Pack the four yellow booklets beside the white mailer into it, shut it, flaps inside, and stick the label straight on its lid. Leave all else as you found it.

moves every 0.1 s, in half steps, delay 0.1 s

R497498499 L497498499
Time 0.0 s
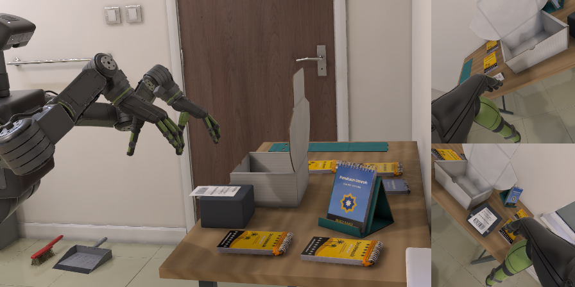C514 R459592599499600500600501493096t515488623i521606624m504606625r487607622l472604602e405569536 L479610698500600499400501506096t515512623i521394624m504394625r487393622l472396602e418598757

R497492499 L497492499
R498478501e500482500 L498478501e502482499
R498464501e501468502 L498464501e500468500
R498460501e500462500 L498460501e500460500
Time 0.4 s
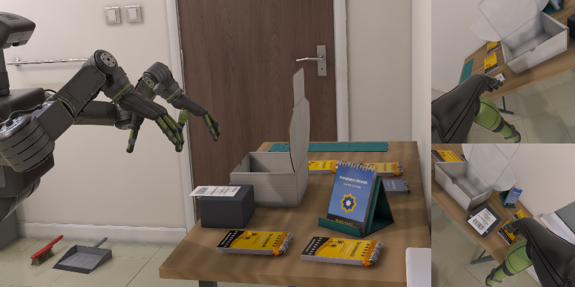C514 R459587599499600500600501494096t515488623i521606624m504606625r487607622l472604602e405565536 L479605698500600499400501506096t515512623i521394624m504394625r487393622l472396602e419594757

R497470499e499468498 L497470499e498468501
hold
hold
hold
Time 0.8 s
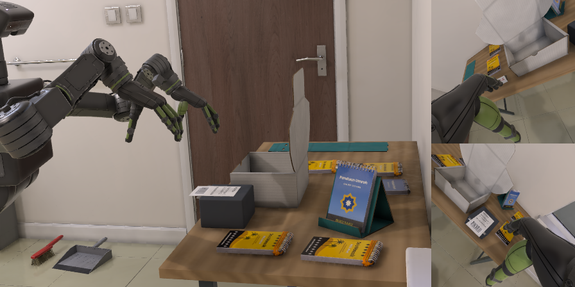C514 R459584599499600500600501493096t515488623i521606624m504606625r487607622l472604602e405561536 L479602698500600499400500506096t515512623i521394624m504394625r487393622l472396602e418590757

hold
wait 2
L500496500t500503499i500496498m500498499
Lt500511495i500486493m500491496r500495498l500498499
Lt500518489i500481488m500485491r500489494l499493495
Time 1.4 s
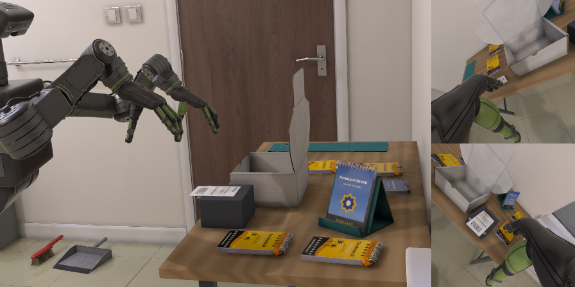C514 R459584599499600500600501493096t515488623i521606624m504606625r487607622l472604602e405561536 L479602698500600499400500506096t515513623i521394624m504393625r487393622l472396602e418590757

Lt500520485i500480486m500485489r500481487l498485488
Li500487488m500485488l498484485
Lt500507493m500490491r500492493l499488489
Lr500493494
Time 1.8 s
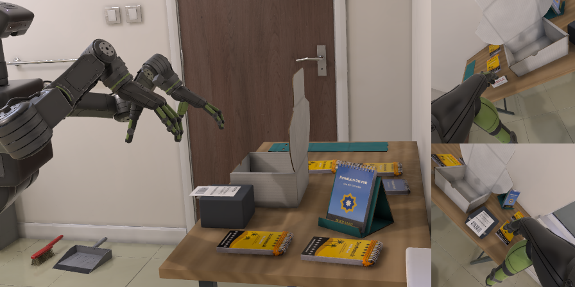C514 R459584599499600500600501493096t515488623i521606624m504606625r487607622l472604602e405561536 L479602698500600499400500506096t515535608i521372609m504374612r487375609l470381591e418590757

Ll499496495
Ll499497496
Rt500497499i500504498m500502499
Rt499489495i500513494m500508496r500505498l500502499
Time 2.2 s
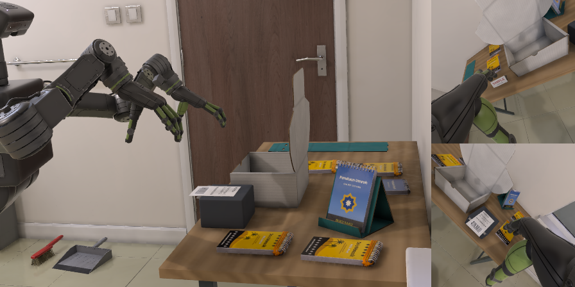C514 R459584599499600500600501493096t515488623i521606624m504606625r487607622l472604602e405561536 L479602698500600499400500506096t515536606i521371608m504370608r487369605l469376584e418590757

Rt498482490i500519488m500517490r500512493l499507495
Rt501481486i500520485m500518487r500520487l498515488
Rt503486488i500513489m500511490r500515489l498516485
Rt501493493i500507493m500509492
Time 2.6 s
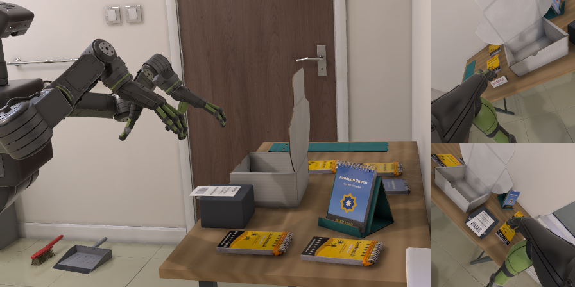C514 R459584599499600500600501493096t514471614i521623614m504622616r487619615l471611598e405561536 L479602698500600499400500506096t515536606i521371607m504370608r487369605l469375583e418590757

Rt498497497r500506494l500505494
Rt499499498l500504496
R496496498 L497498502500502500500t500496504i500507505m500505505r500507506l502504505
R484486493501494497500l499504496 L494502510500508500500t500488510i500513510m500511510r500513510l503509510
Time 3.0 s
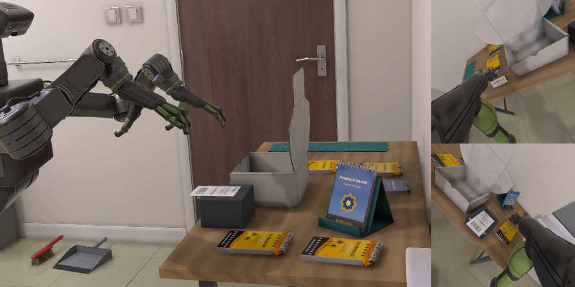C514 R459584599499600500600501493096t514464607i521629607m504630608r487630605l471620589e405561536 L479602698500600499400500506096t515536606i521371607m504370608r487369605l469375583e418590757

R469472486501490495500l499504496 L490508519500516500500m500512509r500513510
R451456475500484493500 L486512531500526500500t500490507i500511508m500513509r500512508l501510509
R437444467501478490500 L484516540500534500500t500494503i500504503m500505503r500505503l500504504
R432440463503476489500 L485516541500536500500t500496502i500505503m500504503r500504503l500504504
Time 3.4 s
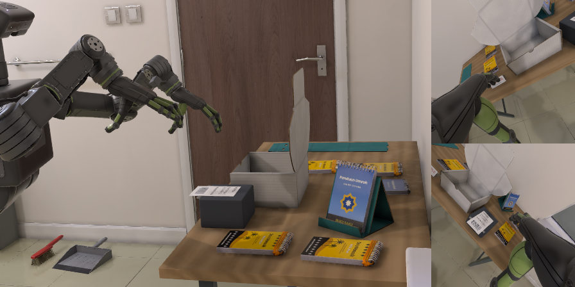C514 R454578596503600501600497501096t515464606i521630607m504630608r487631604l470624584e399561531 L478604702500600500402500518096t515525616i521384618m504383619r487383616l472385594e413591762

R431440461501476490500 L485518541500536500500t500496502m500503502l500503503
R431438461501476490500 L485518541500536500500t500498502i500502501m500501501
R432438463501474490500 L486518543498536501500t500492502i500509503m500506502
R432440463501476490500 L486516543498536501500t500501499i500500501m500501500
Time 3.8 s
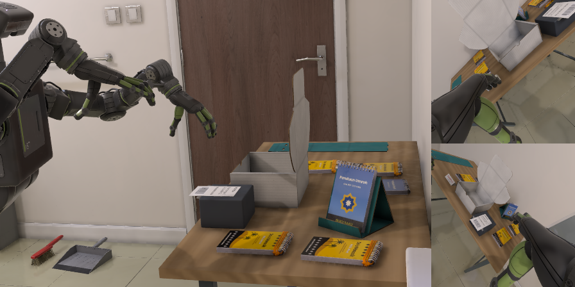C514 R437563587512599504597487521096t515464606i521630607m504630608r487631604l470624585e379561522 L474608712500600500412500548096t515519620i521389621m504387622r488387619l472391599e400590772

R436444466501478490500 L486516543500536500500t500501500
R447454473502482492500 L484518544500536500500t500503500i500496499l500498499
R463466480501486495500 L484518544500536500500m500499500
R481482490 L486518543500536500500l500499499
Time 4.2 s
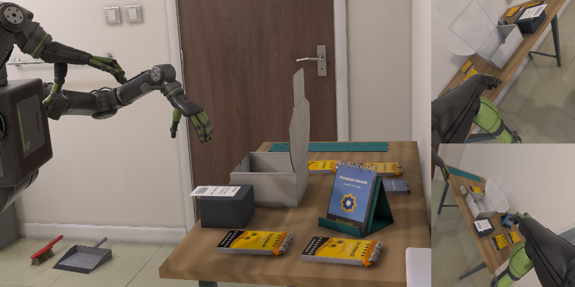C514 R426553581518598507592480535096t515464606i521630607m504630608r487631604l470624585e370562519 L472612721500600499426500567096t515518620i521389622m504389622r487387619l472391599e395589775

R494494497 L487518542500536500500
L486518543500536500500
L486518543500538500500
R500498500 L485518541500538500500
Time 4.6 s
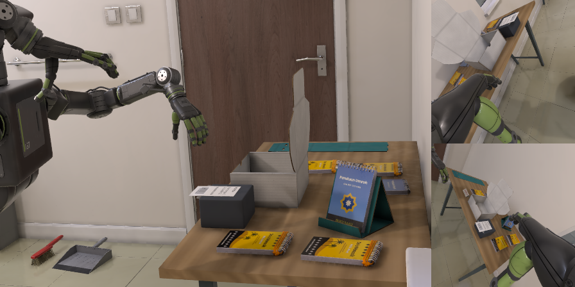C514 R424551579519598508590479537096t515464606i521630607m504630608r487631604l470624585e368562519 L469616730500600499447501585096t515518620i521389621m504388622r487387619l472390598e391589777

L485518541500536500500
L486518543500536500500
L486518543500538500500
L486518540502536499500
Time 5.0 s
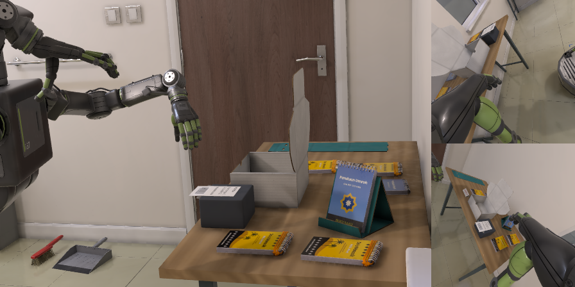C514 R424551579519598508590479537096t515464606i521630607m504630608r487631604l470624585e368562519 L465621739500600499472501596096t515518620i521389621m504388622r487387619l472390598e391590777

L485516539502534499500
L487512533501528502500
L491510524501522502500
L495504512
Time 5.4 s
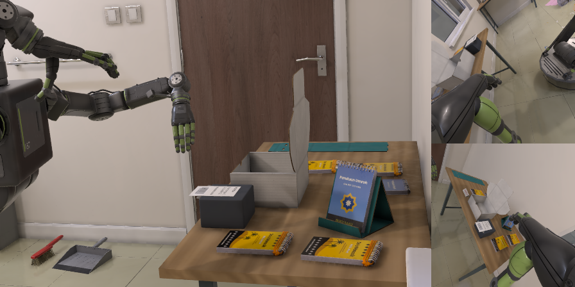C514 R424551579519598508590479537096t515464606i521630607m504630608r487631604l470624585e368562519 L462625748500600499497501600096t515518620i521389621m504388622r487387619l472390598e393591775

L498500504502504499500
hold
L500498500
hold
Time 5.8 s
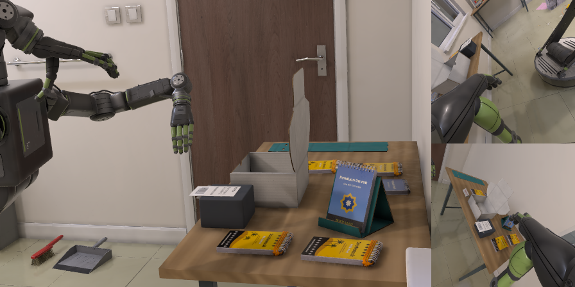C514 R424551579519598508590480537096t515464606i521630607m504630608r487631604l470624585e368562519 L462625750500600500502500600096t515518620i521389621m504388622r487387619l472390598e394591775

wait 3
R499498498 L497496499
hold
hold
R497498499
hold
B502500499
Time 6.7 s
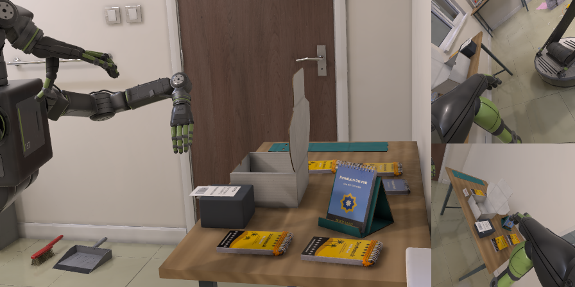C514 R424551579519598508590480537096t515464606i521630607m504630608r487631604l470624584e368562519 L462625750500600500502500600096t515518620i521389621m504388622r487387619l472390598e394591775

B509502497
B519504493
B530505489
B539506485
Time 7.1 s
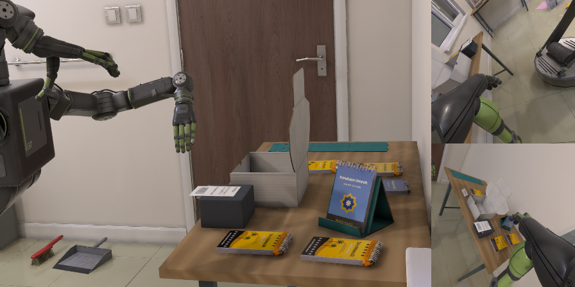C514 R425550579520598507591479536096t515464606i521630607m504630608r487631604l470624584e371562519 L466624749501600500503500600096t515518620i521389621m504388622r487387619l472390598e399591775

B546508482
B552509480
B557509479
B560510478
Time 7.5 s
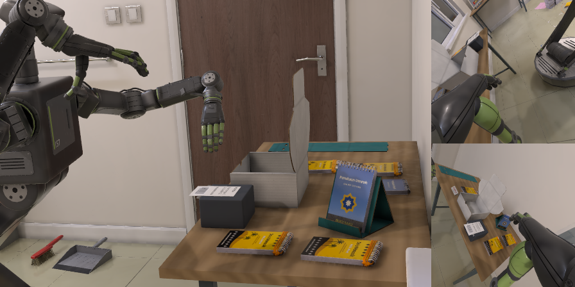C514 R443551577519598506593479532096t515464606i521630607m504630608r487631604l470624584e384562520 L491625744500600500509500600096t515518620i521389621m504388622r487387619l472390598e425591774

B561510477
B561510477
B559509477
B556509478
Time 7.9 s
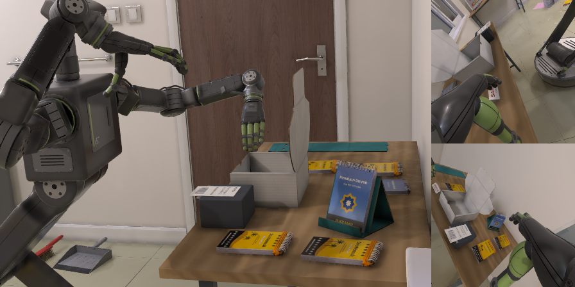C514 R467551572520598505595480524096t515464606i521630607m504630608r487631604l470624584e406562520 L529625736500600500516500599096t515518620i521389621m504388622r487387619l472390598e469591769

B550508481
B543508484
B535506487
B526505490
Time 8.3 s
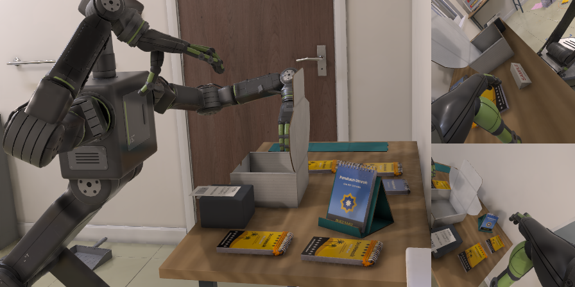C514 R483551568520598504596480519096t515464606i521630607m504630608r487631604l470624584e416562519 L552626728500600500521500598096t515518620i521389621m504388622r487387619l472390598e490591766

B516503494
B507501497
hold
hold
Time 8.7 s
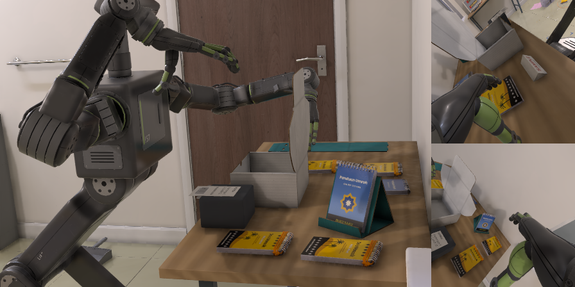C514 R489551566520598503596480517096t515464606i521630607m504630608r487631604l470624584e421562518 L562625725500600500523500597096t515518620i521389621m504388622r487387619l472390598e500591764

hold
hold
hold
hold
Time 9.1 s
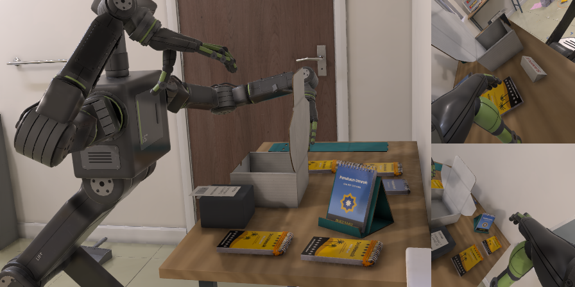C514 R488551566520598503596479517096t515464606i521630607m504630608r487631604l470624584e421562518 L561625724500600500523500597096t515518620i521389621m504388622r487387619l472390598e500591764

hold
hold
L507494480
L518488459
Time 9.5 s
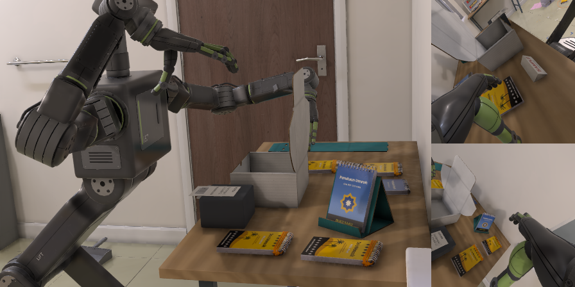C514 R488551566520598503596480517096t515464606i521630607m504630608r487631604l470624584e421562518 L561625724500600500523500597096t515518620i521389621m504388622r487387619l472390598e501592763

L527484438
L530484429
L523500445500502500500
L511518471
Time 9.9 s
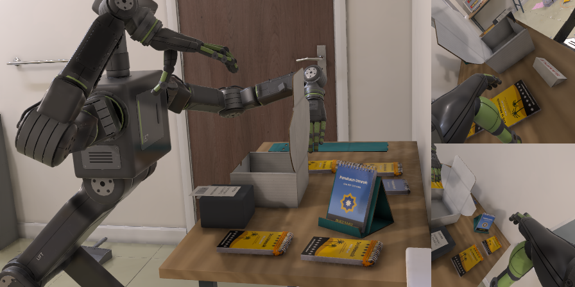C514 R488551566520598503596480517096t515464606i521630607m504630608r487631604l470624584e421562518 L568622711500600500524500597096t515518620i521389621m504388622r487387619l472390598e510594754

L501516490
hold
L498498501
hold
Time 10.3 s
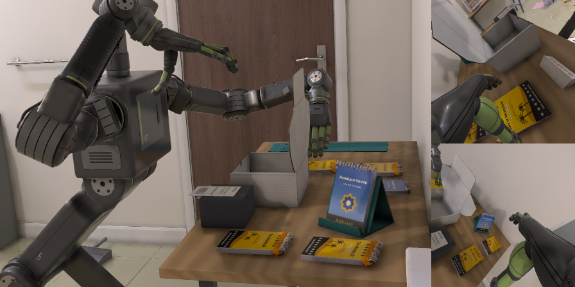C514 R488551566520598503596480517096t515464606i521630607m504630608r487631604l470624584e421562518 L568625708500600500524500597096t515518620i521389621m504388622r487387619l472390598e510595753

L498500501
L498512501500498500500
L497526502
L492540502500498500500
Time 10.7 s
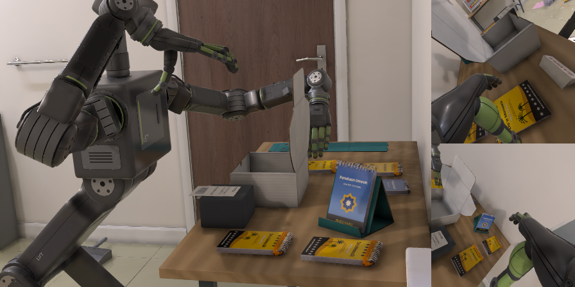C514 R488551566520598503596480517096t515464606i521630607m504630608r487631604l470624584e421562518 L568627709500600500523500597096t515518620i521389621m504388622r487387619l472390598e509596754

L492546502
L497542502
L498532501
L497522499
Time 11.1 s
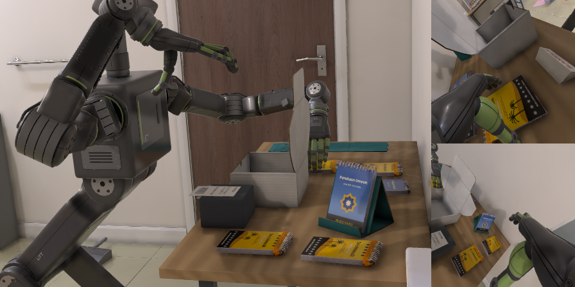C514 R488551566520598503596480517096t515464606i521630607m504630608r487631604l470624584e421562518 L568636709500600500523500597096t515518620i521389621m504388622r487387619l472390598e507599754

L497514499
L498506501
hold
hold
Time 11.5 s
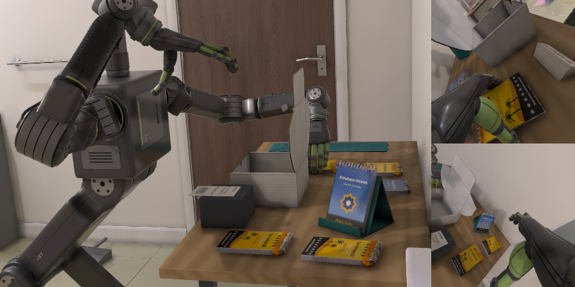C514 R488551566520598503596479517096t515464606i521630607m504630608r487631604l470624584e421562518 L567639709500600499523501597096t515518620i521389621m504388622r487387619l472390598e507600754

L500498500
L500494500
L499494498
hold
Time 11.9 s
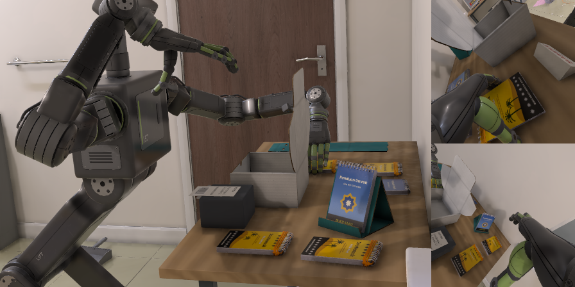C514 R488551566520598503596480517096t515464606i521630607m504630608r487631604l470624584e421562518 L568639709500600500523500597096t515518620i521389621m504388622r487387619l472390598e507600754

hold
L498496501
hold
hold
Lt500493503i500504502m500506503r500506503
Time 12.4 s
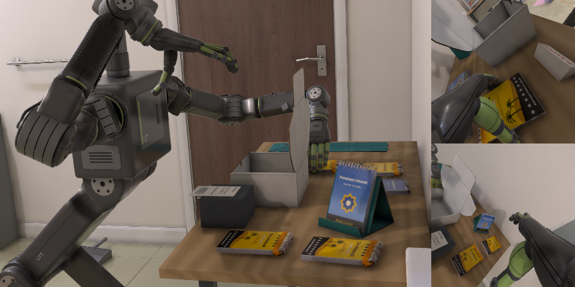C514 R488551566520598503596480517096t515464606i521630607m504630608r487631604l470624584e421562518 L567638709500600500523500597096t515518620i521389621m504388622r487387619l472390598e507599754

Lt501491503
Lt502485504i500504502m500506502
Lt503480504i500505502m500504501
Lt502482504m500506502
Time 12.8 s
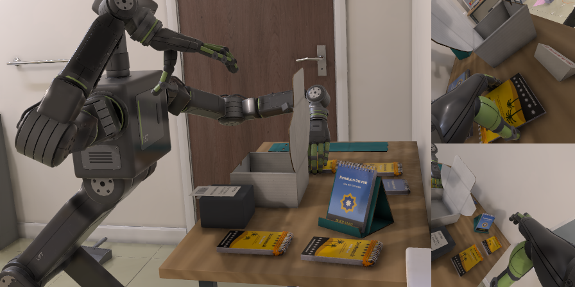C514 R488551566520598503596480517096t515464606i521630607m504630608r487631604l470624584e421562518 L567638709500600500523500597096t516507624i521392623m504393625r488393622l472390598e507599754

Lt502479504i500507503m500507502
Lt502479503m500509502
Lt502476502i501509503m500510501r500501500
Li501511503m500510501r500502500
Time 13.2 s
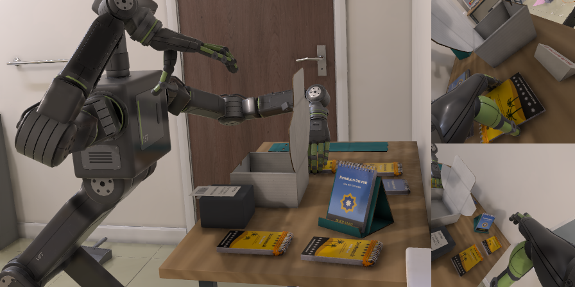C514 R488551566520598503596479517096t515464606i521630607m504630608r487631604l470624584e421562518 L568638709500600500523500597096t518504625i521392623m504394626r488393621l472390598e507599754

hold
Lr500502500
hold
L498500501
L498486501
L497466502
L481444504
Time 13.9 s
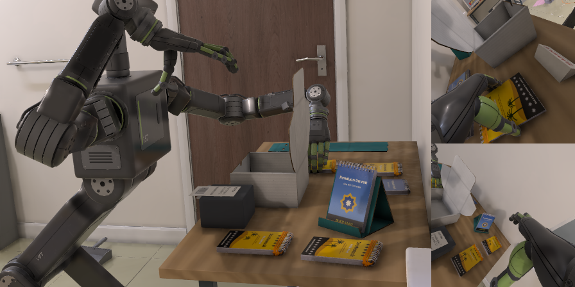C514 R488551566520598503596480517096t515464606i521630607m504630608r487631604l470624584e421562518 L567636709500600500523500597096t519505625i522393624m504395626r488394621l472390598e507598754

L461434509
L435442515e455468554
L412456516e437460567
L407458503
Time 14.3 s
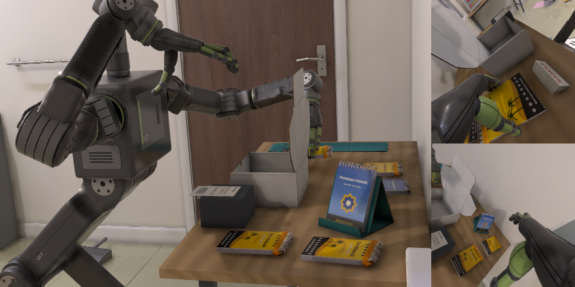C514 R488551566520598504596480517096t515464606i521630607m504630608r487631604l470624584e421562518 L557624711500600500523500597096t519505625i522393624m504395626r488394621l472390598e498592765

L413452481500502500500
L430446455500504500500
L447444436498504501500
L458448420498504501500
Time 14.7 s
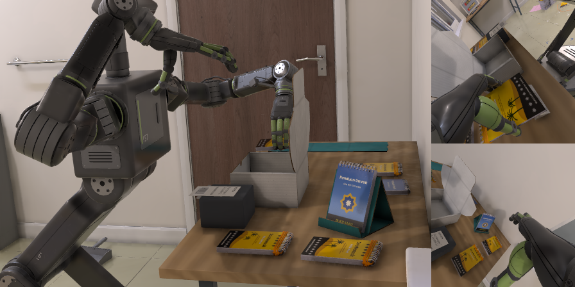C514 R488551566520598503596479517096t515464606i521630607m504630608r487631604l470624584e421562518 L540614705501600501525499597096t519505625i522393624m504395626r488394621l472390598e493586770

L466456413500504500500
L469468407
L470480404498502501500
L473490402
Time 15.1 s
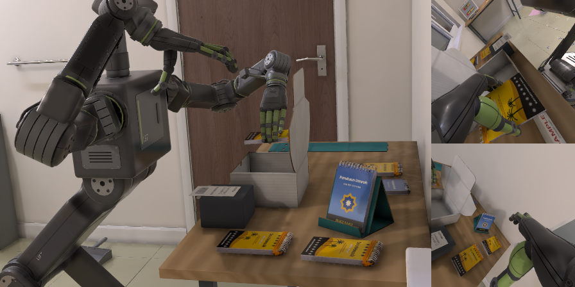C514 R488551566520598503596480517096t515464606i521630607m504630608r487631604l470624584e421562518 L533606689501600501527499596096t519505625i522393624m504395626r488394621l472390598e501590763

L476498403
L476502403499500498500
L477504409e545508434
L483508431
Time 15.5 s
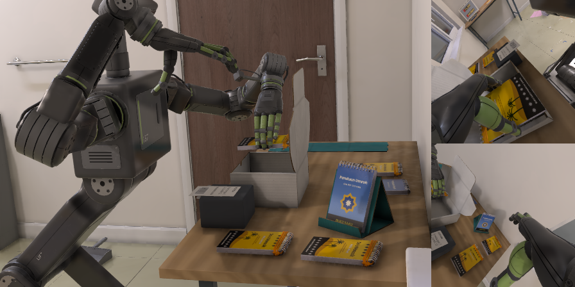C514 R488551566520598503596480517096t515464606i521630607m504630608r487631604l470624584e421562518 L528606667501600501528499596096t519505625i522393624m504395626r488394621l472390598e514595749

L490512459
L494510482
hold
hold
